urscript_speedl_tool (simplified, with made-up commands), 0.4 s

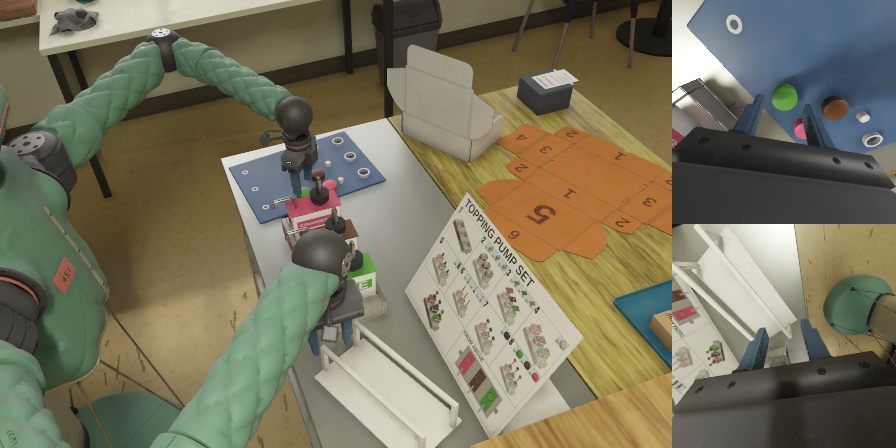R -62 881 658, 0 100 0, -95 0 -32, 46. L -149 1031 1284, 0 100 0, 40 0 91, 53. Camera 1082, -4 68 74, 100 6 0

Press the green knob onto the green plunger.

right: speedl(in_tool([0.001, 0.001, 0.000, 0.00, 0.00, 0.00]), a=5)
right: rq_move(149)
left: speedl(in_tool([0.000, 0.000, 0.066, 0.00, 0.00, 0.00]), a=5)
left: rq_move(131)
